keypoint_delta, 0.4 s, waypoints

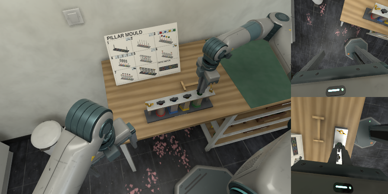R 241 743 533, 1 100 0, 23 0 -97, 16. L -121 568 154, 0 100 0, 79 0 62, 128. Base. Camera 897, -4 83 55, 100 5 0

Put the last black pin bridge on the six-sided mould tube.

R501525500502500484494500515 L500500500 B500500500
